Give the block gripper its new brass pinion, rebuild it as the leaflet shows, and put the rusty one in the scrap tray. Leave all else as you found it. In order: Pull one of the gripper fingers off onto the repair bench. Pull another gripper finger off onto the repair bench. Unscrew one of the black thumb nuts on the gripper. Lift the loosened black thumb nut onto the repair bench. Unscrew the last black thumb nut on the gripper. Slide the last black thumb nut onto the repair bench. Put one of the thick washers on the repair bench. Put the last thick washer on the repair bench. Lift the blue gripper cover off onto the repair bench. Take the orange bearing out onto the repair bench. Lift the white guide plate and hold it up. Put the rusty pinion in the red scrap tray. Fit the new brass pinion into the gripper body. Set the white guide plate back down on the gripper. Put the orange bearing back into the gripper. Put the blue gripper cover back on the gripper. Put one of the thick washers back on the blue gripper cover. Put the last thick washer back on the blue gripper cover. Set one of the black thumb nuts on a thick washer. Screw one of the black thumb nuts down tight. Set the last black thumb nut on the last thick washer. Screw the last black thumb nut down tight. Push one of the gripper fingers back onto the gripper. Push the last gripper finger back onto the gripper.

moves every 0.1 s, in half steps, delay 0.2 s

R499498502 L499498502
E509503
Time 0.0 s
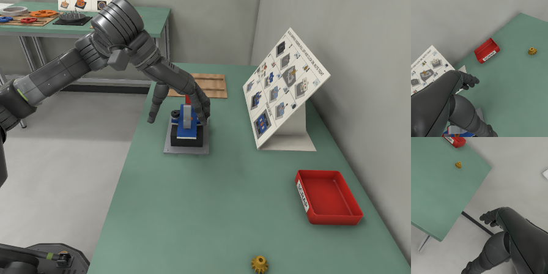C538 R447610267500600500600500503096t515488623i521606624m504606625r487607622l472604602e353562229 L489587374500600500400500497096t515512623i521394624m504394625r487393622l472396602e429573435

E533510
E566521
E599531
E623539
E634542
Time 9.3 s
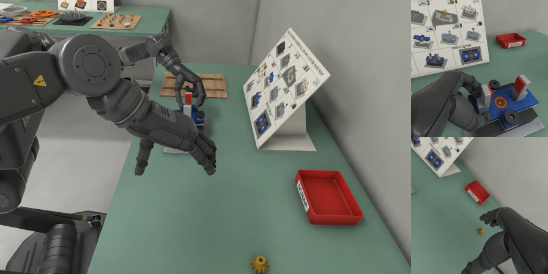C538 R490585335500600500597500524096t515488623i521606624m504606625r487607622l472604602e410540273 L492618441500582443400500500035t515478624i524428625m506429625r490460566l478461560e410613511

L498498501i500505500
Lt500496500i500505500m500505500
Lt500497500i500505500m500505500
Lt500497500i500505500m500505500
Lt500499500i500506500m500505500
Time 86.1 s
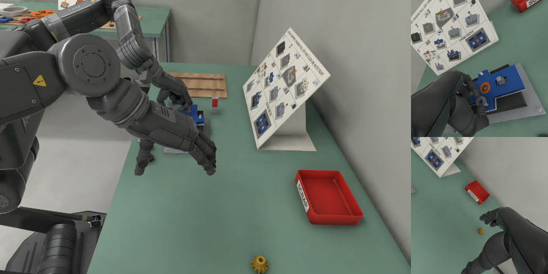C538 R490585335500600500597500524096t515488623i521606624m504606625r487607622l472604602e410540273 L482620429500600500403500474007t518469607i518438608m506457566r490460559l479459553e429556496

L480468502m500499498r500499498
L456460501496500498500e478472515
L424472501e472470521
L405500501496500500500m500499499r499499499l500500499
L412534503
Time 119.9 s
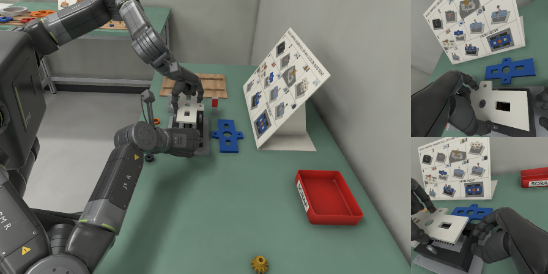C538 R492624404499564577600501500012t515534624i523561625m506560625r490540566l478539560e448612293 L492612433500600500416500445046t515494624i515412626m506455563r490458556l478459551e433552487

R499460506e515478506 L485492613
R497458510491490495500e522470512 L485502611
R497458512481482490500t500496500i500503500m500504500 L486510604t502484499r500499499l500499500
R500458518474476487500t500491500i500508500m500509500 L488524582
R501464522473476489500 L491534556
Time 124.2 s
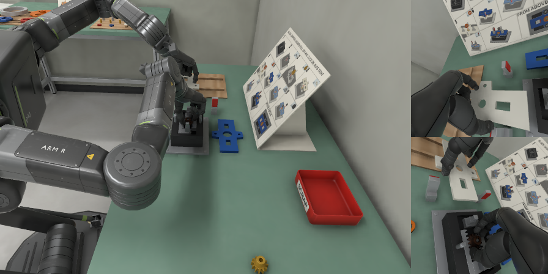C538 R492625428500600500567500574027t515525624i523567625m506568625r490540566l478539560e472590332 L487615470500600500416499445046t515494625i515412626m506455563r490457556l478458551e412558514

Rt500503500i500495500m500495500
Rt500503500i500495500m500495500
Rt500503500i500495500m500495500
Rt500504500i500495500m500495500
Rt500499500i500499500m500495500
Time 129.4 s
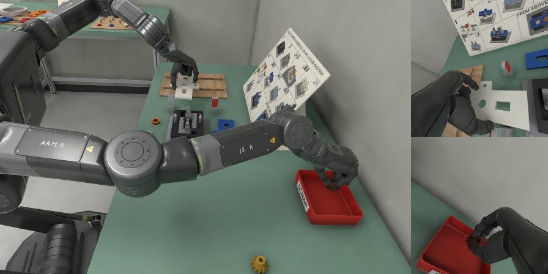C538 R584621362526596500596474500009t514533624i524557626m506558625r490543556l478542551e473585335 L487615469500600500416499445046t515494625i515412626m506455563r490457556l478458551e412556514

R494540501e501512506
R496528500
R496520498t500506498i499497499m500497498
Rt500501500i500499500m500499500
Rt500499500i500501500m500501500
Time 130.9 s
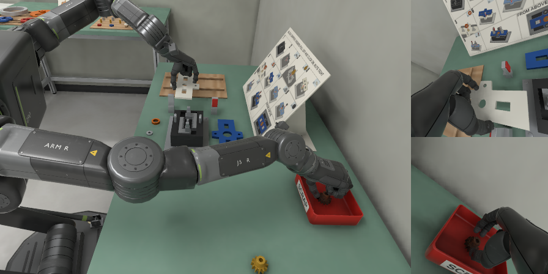C538 R584633362526597500597474500030t515524624i524568626m506569626r490541561l478540555e473590336 L487615469499600500416499445046t515494625i515412626m506455563r490457556l478458551e412556514

Rr500500502
Rr500501502
hold
hold
hold
R494496501
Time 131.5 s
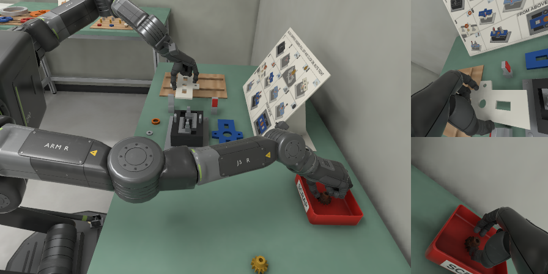C538 R584633362526597500597474500029t515524624i524568626m507569626r490540566l478539559e473590336 L487615469499600500416499445046t516494624i515413625m506455563r490457556l478458551e412556514

hold
Lt499484499
hold
hold
R496472498498492504500
R493450495497482508500
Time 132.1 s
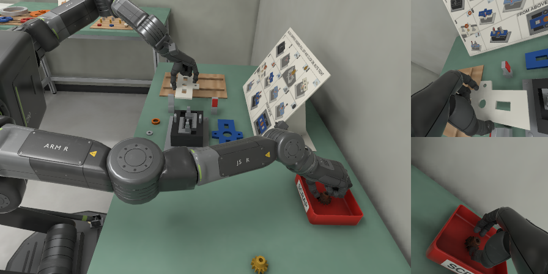C538 R583633362526597500597474500029t515524624i524568626m507569626r490540566l478539559e473590335 L487615469499600500416499445046t515494624i515413625m506455563r490457556l478458551e412556514

R477442479497476508500
R455456459497476508500
R432474438497476508500
R419490429499476510500
R414498422499476510500
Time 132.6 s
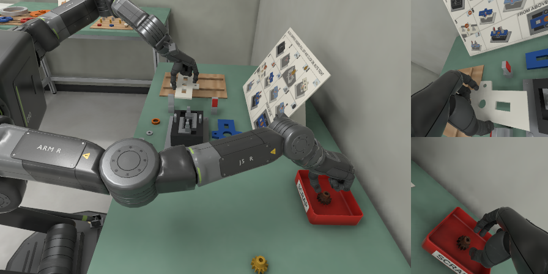C538 R579623358521598500597479514029t515524624i524569626m507569626r490540566l478539559e472586327 L487615470499600500416499445046t515494624i515413625m506455563r490457556l478458551e412556514

R414498424497476510500e449504395
R414498426497476510500e446498406
R414498426497476510500e444496416
R414498424497476510500
R414498426497476510500
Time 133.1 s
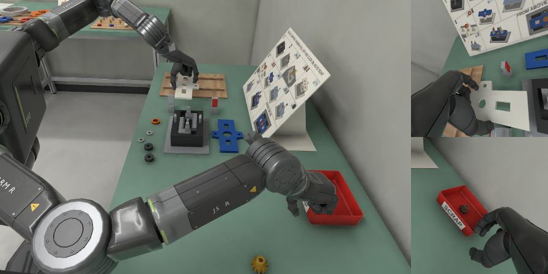C538 R559622340513599502593487535029t515524624i524569626m507569626r490540566l478539559e460589298 L487615469499600500416499445046t515494624i515413625m506455563r490457556l478458551e412557514

R419502429497476510500
R426508436497476512500
R446524454497476512500
R469536476497478510500 Lt502484499
R487530490499486506500
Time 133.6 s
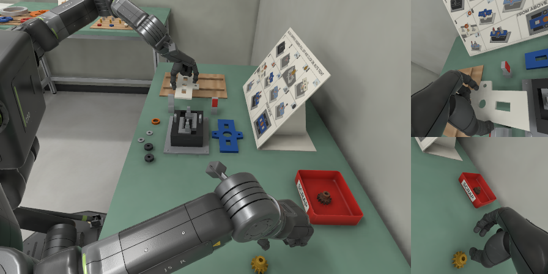C538 R538623321505600501584496553029t515524624i524569626m507569626r490540566l478539559e445588280 L487615469499600500416499445046t515494624i515413625m506455563r490457556l478458551e412556514

hold
hold
hold
R496508502
R496520502498500500500
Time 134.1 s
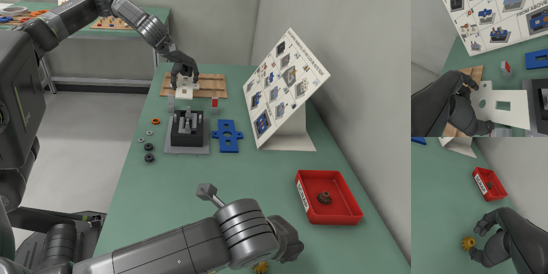C538 R535629318500600500578500562029t515524624i524569626m507569626r490540566l478539559e443589279 L487615469499600500416499445046t516494624i515413625m506455563r490457556l478458551e412556514

R496528502
R498526502 Lt500484500
R496516502
R496504500
hold
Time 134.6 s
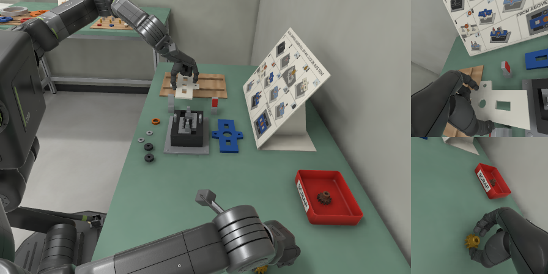C538 R534634318500600499578500562029t515524624i524569626m507569626r490540566l478539559e443591279 L487615469499600500416499445046t516494624i515413625m506455563r490457556l478458551e412556514

Rt500502500i500496499m500496499
Rt500505500i500493499m500494499
Ri500494500
Rt500504500i500496500m500501500
Rt500504500i500496500
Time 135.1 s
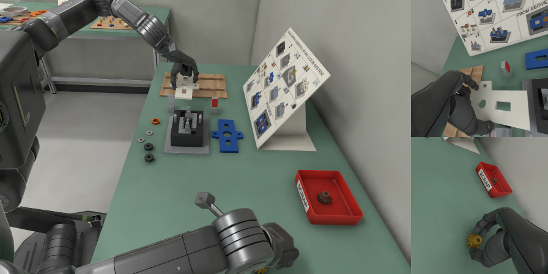C538 R534635318500600499578500562024t515526624i524565625m507566625r490540566l478539559e443591279 L487615469499600500416499445046t516495625i515413625m506455563r490457556l478458551e412556514

Ri500495500
Rt500504500
Rt500501500i500499500
Rt501505499i499498499m500497500r500500499l501500500
Rt501509497i499496498m499495499r500500497l501501498
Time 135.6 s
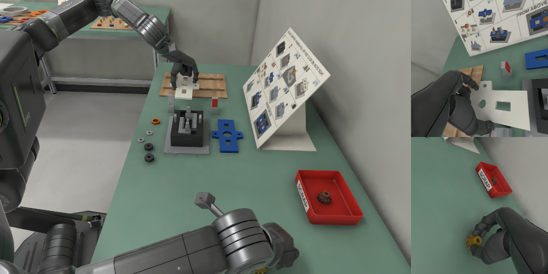C538 R534635318500600499578500562017t515531624i524559626m507567625r490540566l478539559e443591279 L487615469499600500416499445046t516495625i515413625m506455563r490457556l478458551e412556514

Rt501511497i499495498m499495498
Ri499494498r500500497l501500497
Rt501508498i499495499m500496499r500500497l501500498
Rm500494498l500500498
Rt500504499i500498500m500496499r500500497l500500498
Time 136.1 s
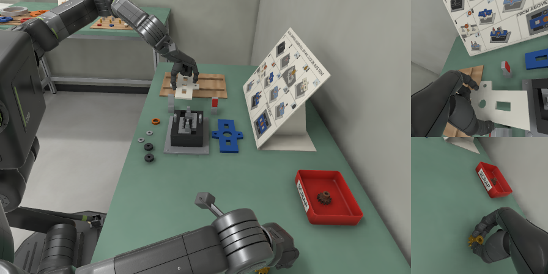C538 R534635318500600499578500562008t515537623i524557625m506564624r490540563l479540557e443591279 L487615469499600500416499445046t516495625i515413625m506455563r490457556l478458551e412556514

Rt500505499m500495499l500500498
Rr500501497l500501498
Rt500506498i499498499r500501497l500501498
R500498504
hold
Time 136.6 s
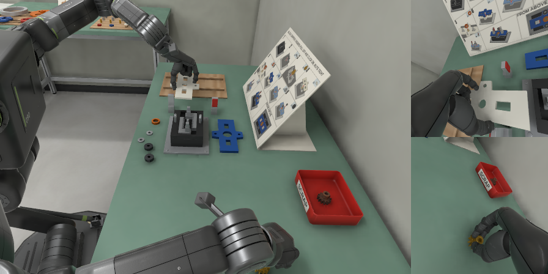C538 R534635318500600499578500562008t515536624i524556625m506563625r490540559l479540554e443591279 L487615469499600500416499445046t516495625i515413625m506455563r490457556l478458551e412556514

Rt500507498i500497500m500495498r500501499l500501499
hold
hold
Rt500508498i499498499r499501499
R496494500
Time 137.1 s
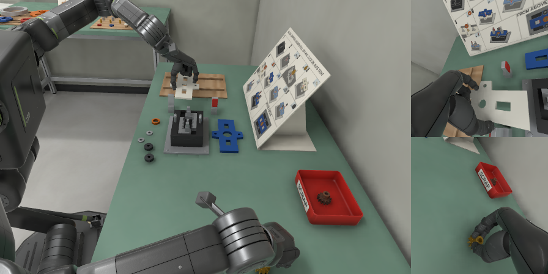C538 R535635318500600499579500562008t515536624i524555625m506563625r490542557l478541552e443591280 L487615469499600500416499445046t516495625i515413625m506455563r490457556l478458551e412556514

R496486500t500509497m500494498l500500499
R498466502r500501499 Lt499483499
R498442504
R494416515500498500500e508472503
R486400532t500509497i500496499m500493497
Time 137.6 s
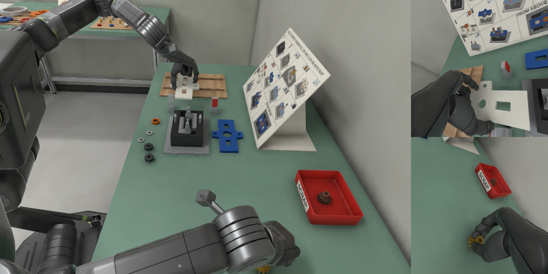C538 R534633318500600499578501562007t515536624i523555625m506563625r490542556l478542551e443590279 L487615469499600500416499445046t516495625i515413625m506455563r490457556l478458551e412556514

R478402555500496500500t500510497m500492497
R469420578500496500500i499496499 Lt502484499
R461444597500496500500
R457466608500496500500t500511497
R455482612500496500500
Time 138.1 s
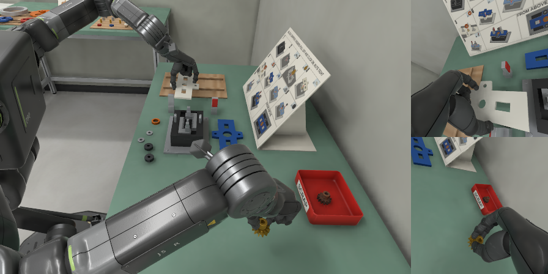C538 R531611328500600499577500564006t515537624i524554625m506563625r490543556l478542551e446584281 L487615469499600500416499445046t514494624i515413625m506455563r490457556l478458551e412557514

R453490614500496500500e525496525
R453496612500494500500e530496531
R453498614e535498538
R455500612500496502500e538500544
R455496614502496500500
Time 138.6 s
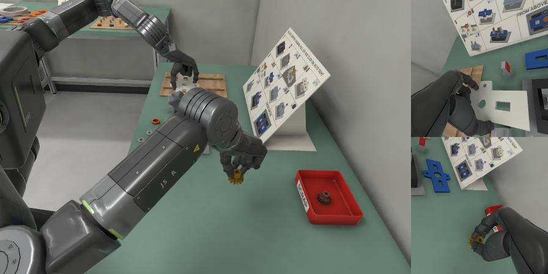C538 R520607356500600499575500567006t515537624i523554625m506563625r490543556l478542551e452583287 L487615469499600500416499445046t515494624i515413625m506455563r490457556l478458551e412556514

R453496614502494500500
R453498614
R453498614500496500500
R453498614500496500500
R455498612500496500500e538490582
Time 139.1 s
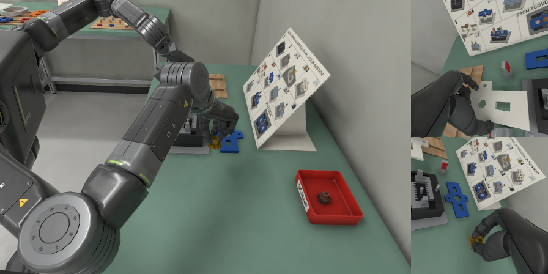C538 R509607385500600500572500569006t515537624i523554625m506563625r490543556l478542551e462583300 L487615469499600500416499445046t515494624i515413625m506455563r490457556l478458551e412556514

R455500612500496500500e535488588
R455506610500496500500e529494591
R455518610502494500500e521504594
R463532591
R471548562502496500500
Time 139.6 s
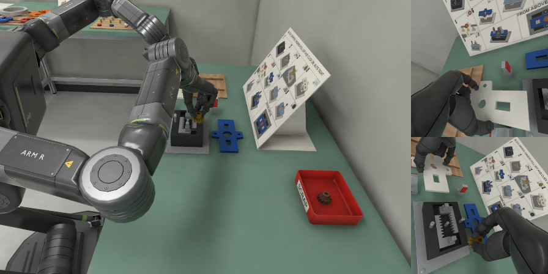C538 R499607411499600499570501572006t515537624i523554625m506563625r490543556l478542551e471582322 L487615470499600500416499445046t515494624i515413625m506455563r490457556l478458551e412557514

R485544530t499510496i500498499m500491496
R493524511500498500500
hold
hold
hold
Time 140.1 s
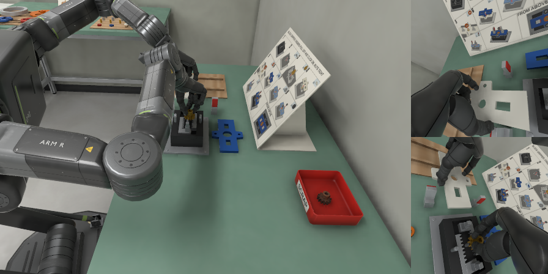C538 R492617429499600500567501574006t514537624i524554625m506563625r490543556l478542551e473586334 L487615470499600500416499445046t515494624i515413625m506455563r490457556l478458551e412556514

hold
hold
R502498496
hold
hold
R498496496
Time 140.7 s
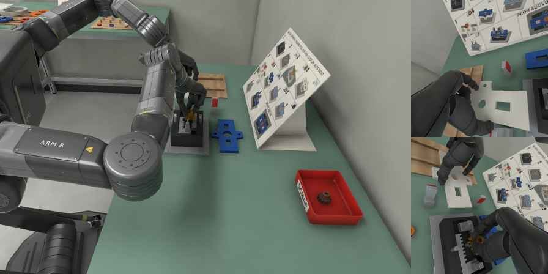C538 R492617429499600499567501574006t514537624i524554625m506563625r490543556l478542551e473586333 L487615470500600500416499445046t515494624i515413625m506455563r490457556l478458551e412556514

hold
hold
R494498501502514496500
R492498501501528494500
R488498501499536494500
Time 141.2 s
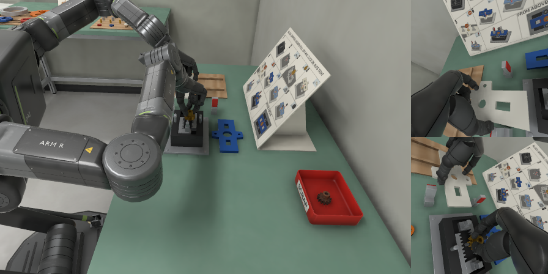C538 R492617428499600500568501574006t514537624i524554625m506563625r490543556l478542551e473586333 L487615470500600500416499445046t515494624i515413625m506455563r490457556l478458551e412556514

R490496501499534494500
R492496501500522496500
hold
R500498496500502500500
R500498496
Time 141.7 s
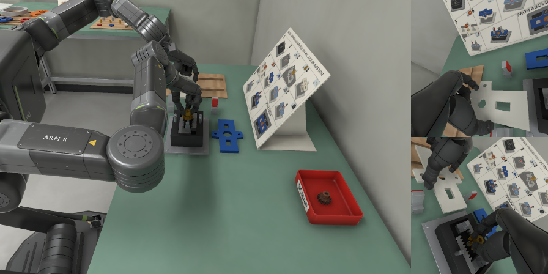C538 R490617429504600499584497555006t514537624i524554625m506563625r490543556l478542551e473585338 L487615470500600500416499445046t515494624i515413625m506455563r490457556l478458551e412556514

hold
R498498498500498500500
R498500498500494500500
R500506498500494500500
R500512496
R498518498e500504498
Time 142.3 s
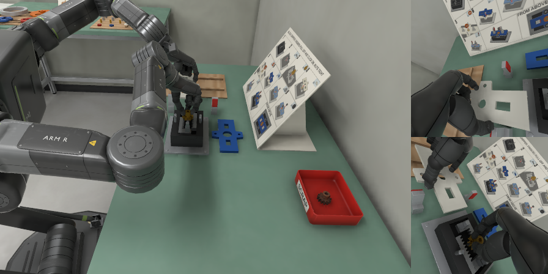C538 R491617429503600499583498556006t514537624i524554625m506563625r490543556l478542551e473586337 L487615470500600500416499445046t515494624i515413625m506455563r490457556l478458551e412556514

R498520498
R498514498500504500500
R498506498500510500500
R498500500500514500500
R500500498500516500500
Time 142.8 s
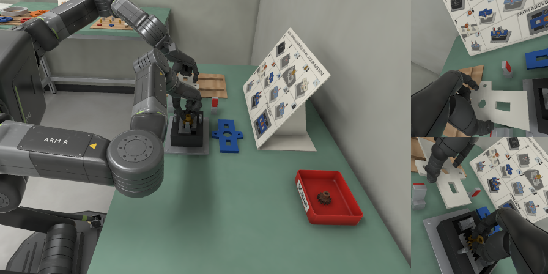C538 R491622429503600499582498557006t514537624i524554625m506563625r490543556l478542551e473587337 L487615470499600500416499445046t515494624i515413625m506455563r490457556l478458551e412556514

R500500498500506500500
R498500498500490500500t501511497i499499500m500490496
R498504496500484500500
R498510496500494500500
R500512498502502500500t500505498i500499500m500495498
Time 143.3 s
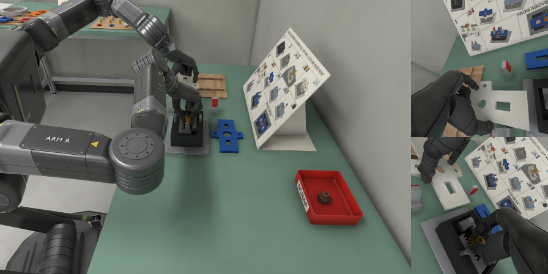C538 R491623429503600499586498552006t514537624i524554625m506563625r490543556l478542551e473588338 L487615470500600500416499445046t515494624i515413625m506455563r490457556l478458551e412556514

Rt499500500m499500500
R498500498500502500500t499499500i500501500m500501500
Rt500498500m500502500
Rt500497500i500503500m500502500
Rt500496500i500503500m500502500
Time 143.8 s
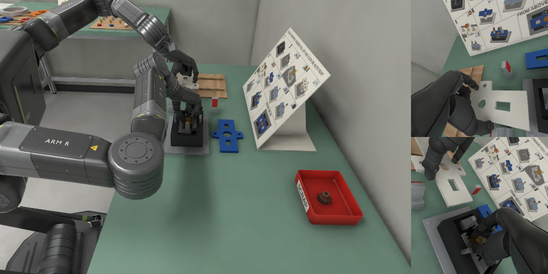C538 R491624429503600500585498553008t515536624i524555626m506565626r490543556l478542551e473589337 L487615470500600500416499445046t515494624i515413625m506455563r490457556l478458551e412556514

Rt500489500i501514499m500507499r500498504l501499503
Rt500487501i500514500m500505500r500499504l500499503
Rt501486501i500510500m500503500r500498507l501498506
Rt501489501i500502500m500498500r500500504l500499503
Ri500499500r500500504
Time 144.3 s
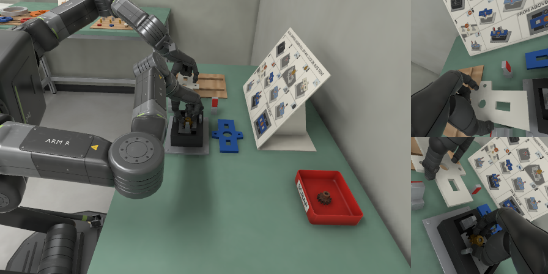C538 R491625429503600499585498553024t514529623i524567625m506571625r490542559l478541553e473589337 L487615470499600500416499445046t515494624i515413625m506455563r490457556l478458551e412556514

Rr500500502l500500502
Rr500500502
Rr500500502
Rt501494501l501500502
R498494496r500499501
R498470496
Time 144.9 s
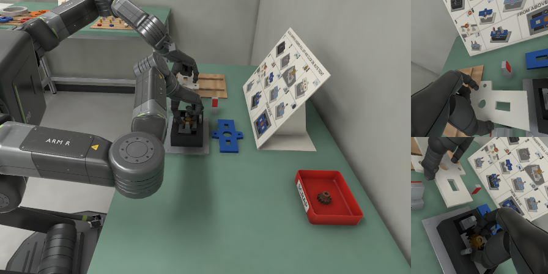C538 R491625429503600499585498553030t515524624i524569625m506569625r490541565l478540558e473589337 L487615470499600500416499445046t515494624i515413625m506455563r490457556l478458551e412556514

R497438494 L498494498
R500406484t500503500e503448494 L499474492
R502394468t499500500i500505500m500505500e502440482 L500456482
R505398443500502502500t499495500i500511500m500511500 L504450451500500498500
R507414421t499491500i500513500m500512500 L507458423500500498500
